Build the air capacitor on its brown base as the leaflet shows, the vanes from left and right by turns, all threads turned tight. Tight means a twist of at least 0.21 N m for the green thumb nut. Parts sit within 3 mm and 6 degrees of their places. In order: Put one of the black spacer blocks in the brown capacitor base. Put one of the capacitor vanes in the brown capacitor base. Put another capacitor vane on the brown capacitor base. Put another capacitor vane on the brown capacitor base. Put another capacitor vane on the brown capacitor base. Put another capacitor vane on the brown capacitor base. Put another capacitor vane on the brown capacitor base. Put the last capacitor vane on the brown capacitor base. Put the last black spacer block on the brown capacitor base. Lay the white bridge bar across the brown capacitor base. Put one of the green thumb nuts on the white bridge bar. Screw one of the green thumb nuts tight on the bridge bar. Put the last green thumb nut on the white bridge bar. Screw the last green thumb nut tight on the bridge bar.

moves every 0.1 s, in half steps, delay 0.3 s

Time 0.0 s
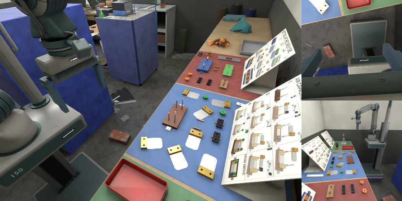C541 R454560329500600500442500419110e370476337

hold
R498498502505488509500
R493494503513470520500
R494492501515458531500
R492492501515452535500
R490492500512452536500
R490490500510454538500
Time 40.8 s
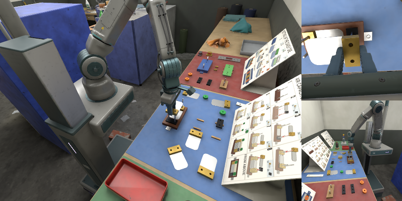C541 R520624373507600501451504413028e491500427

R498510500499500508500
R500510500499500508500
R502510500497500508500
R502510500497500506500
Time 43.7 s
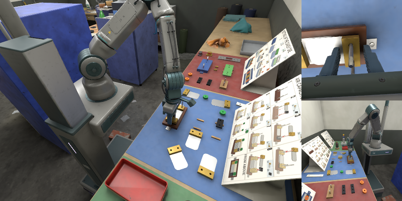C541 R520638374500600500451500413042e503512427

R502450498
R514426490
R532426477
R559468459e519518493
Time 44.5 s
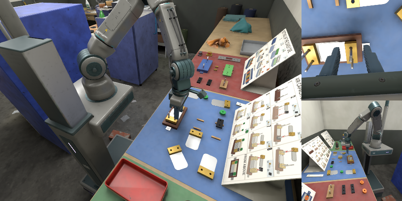C541 R530625367500600500451500413042e498507428

R545532471
R525516486
hold
R500500500
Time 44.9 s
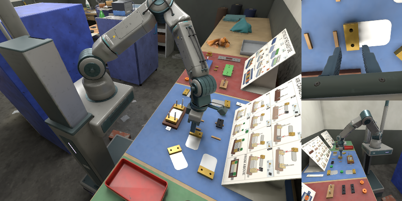C541 R545635356500600500452500412037e513522419

hold
R500502500
R500516498
R498530498
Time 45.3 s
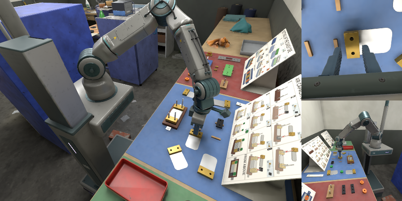C541 R547637355500600500452500412037e514525417

R498534498500498500500
R500528500
R500516500500500500500
hold
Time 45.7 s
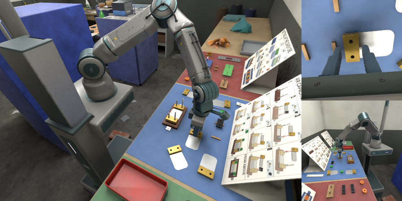C541 R547641355500600500452500412037e516527416

hold
R500500500500500500478
hold
hold
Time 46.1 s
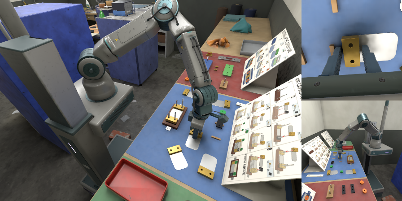C541 R547644355500600500452500412037e517529415

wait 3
R500480502
R497460508
R489440529e472460538
R481430554498500500500
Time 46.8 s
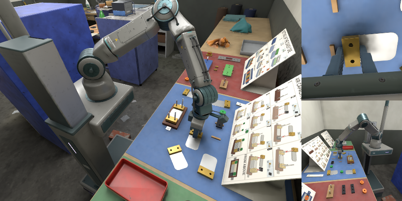C541 R547644355500600500452500412028e517529415

R476428575496500499500
R473432581496502499500
R471436582496502499500
R470440584496502499500
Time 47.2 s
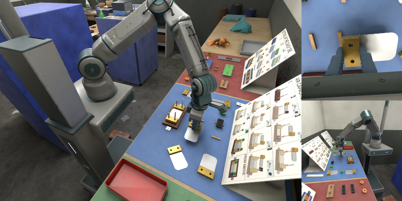C541 R545633361500600500452500412028e511521422

R470446586496500499500e422462571
R472456585496500499500
R479484572
R484510552
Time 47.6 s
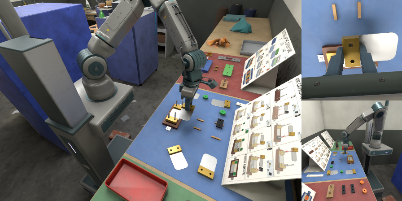C541 R539619378502600496451497413028e495508437

R489522533
R493520519
R496512510
R500504502
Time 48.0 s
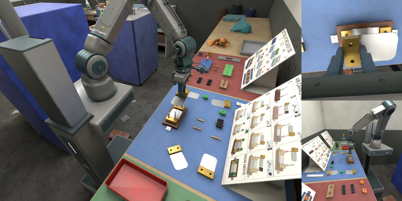C541 R534615393502600494451496413028e484504448

hold
hold
hold
R500504500
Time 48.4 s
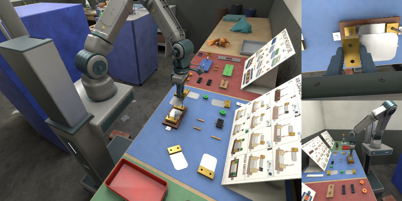C541 R533618396502600494451496413028e484505449

R500508500498500500500
R500510500
R500510500
R500512500
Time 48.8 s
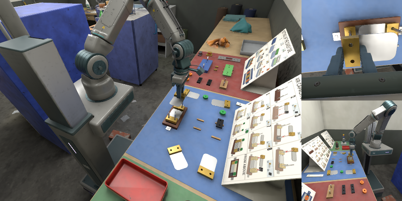C541 R533619396502600494451496413028e484505449

R500512500
R500510502
R500510502
R500510502
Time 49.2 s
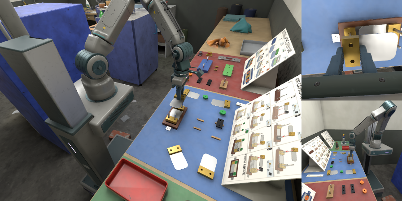C541 R533621396502600493451495413028e485507449

R498510502
R498510502
R498512502
R498512502504500503500
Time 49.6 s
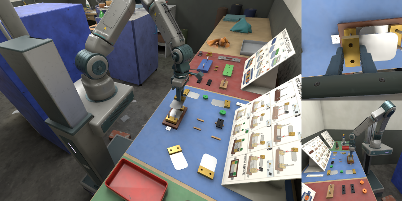C541 R533624396502600493451495413028e487508449

R498512500506500503500
R498510500508500503500
R500510500508500501500
R500510500506500501500
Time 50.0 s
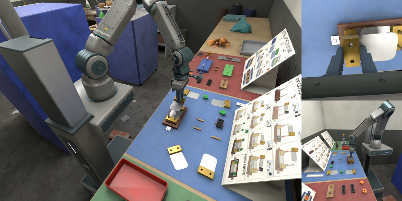C541 R533626396501600495451496413028e488509448

R500510500
R500510500e510512504
R500510500
R500510500
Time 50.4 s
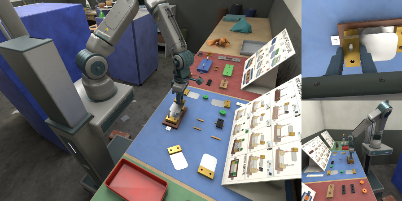C541 R533629396500600499451500413028e491509445

R498510500
R500510498
R500510500
R500510500
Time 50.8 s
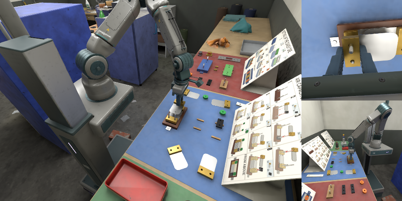C541 R533631396500600499451500413028e493511446

R498510500
R500510500
R500510500
R500510500
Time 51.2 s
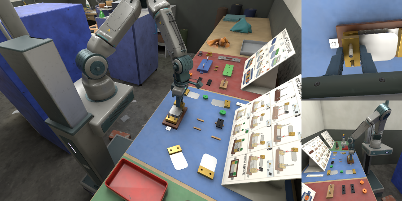C541 R533634396500600499451499413028e495512445

R500510500
hold
hold
R500502500500500500514
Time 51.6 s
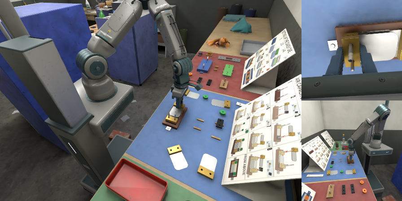C541 R533636396500600499451500413028e496514445

hold
hold
hold
hold
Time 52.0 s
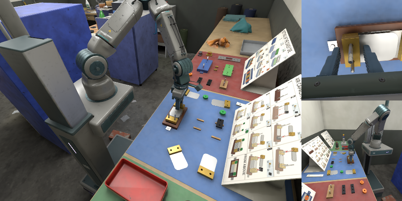C541 R533637396500600500451500413042e497514445

hold
R500478500
R500450500
R501420506500502500500
R504408513500508500500e443462517
R515434533500528500500e458490536
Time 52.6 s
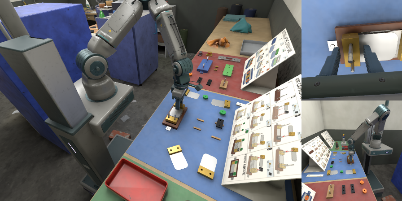C541 R533635396500600499451500413042e496513445

R523474548500552500503e480520549
R528508555500566502500e497540554
R524522552502570500500e504548551
R523528548502570500500
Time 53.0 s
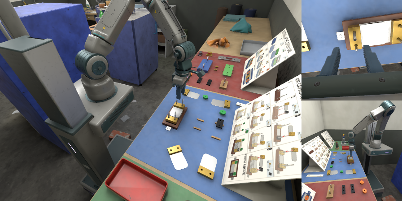C541 R535619399501600500443500418042e485506449

R523530548500572500500
R525530548500572498500
R523528548502570498500
R521528548502570498500e500550536
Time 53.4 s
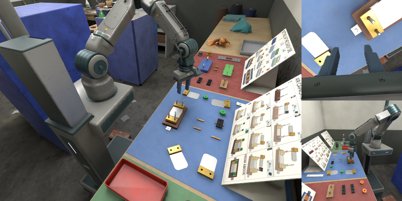C541 R540622410500600500411499455045e485516460

R523530548500570500500
R522532550500570500500
R525530548502566498500
R523528546502548498500
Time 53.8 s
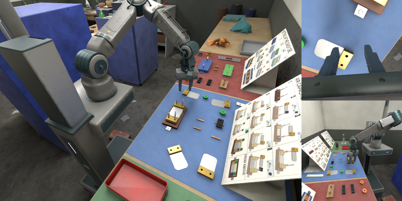C541 R545628420500600500400500506045e486526468

R518524539500524500500e499536518
R510514524500510500500e496522514
Re499506504
R500500500
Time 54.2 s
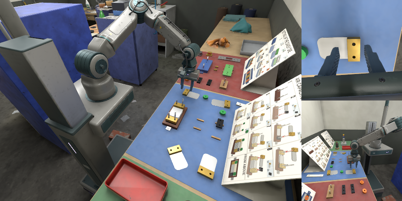C541 R550635431500600500413500549045e485535474

hold
R500504500
R498514498500498500500
R497528495
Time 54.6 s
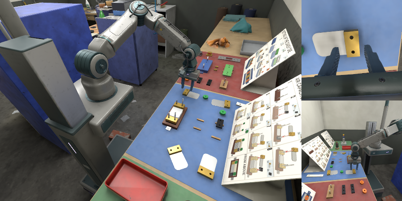C541 R551637434500600500415500553045e485538476

R497534495
R498530498
R500516500
hold
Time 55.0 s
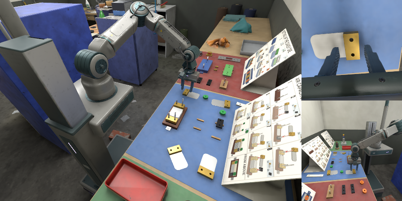C541 R551640433500600500415500553045e486539476

hold
R498500500500498500470
hold
R500500500
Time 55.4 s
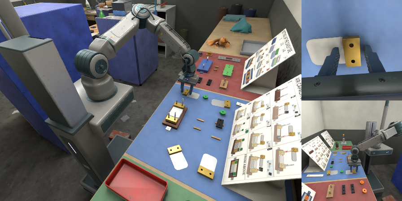C541 R550644433500600500415500552045e487541475

hold
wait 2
R498476498
R496452489500498500500
R481436465498480500500e486454488
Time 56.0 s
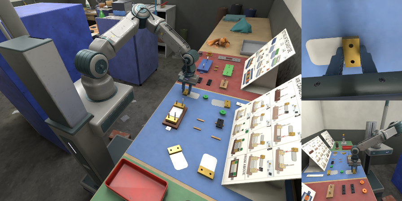C541 R550644433500600500414500552028e487541475

R467432438498458500500e487444480
R463436425498442498500
R464442423496432499500
R463448425496428499500
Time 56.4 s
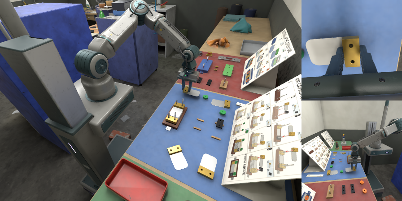C541 R549636430500600500412500547028e485535474

R463450425496428499500e493436452
R462452423498428498500e492436446
R462458423498426498500
R460468419498426498500
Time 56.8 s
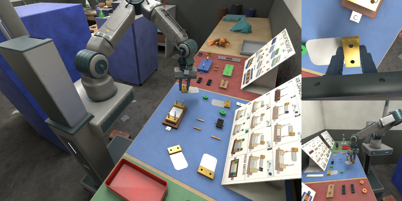C541 R541623414502600499400502501028e483521466

R459478415498428498500
R457486414498428498500
R457494414498432498500e506458414
R460506423498450498500e514476427
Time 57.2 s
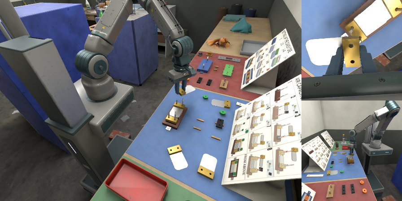C541 R533615397504600500414504449028e482506452

R468516436498470500500
R478522458
R488522476
R494514489500500500500
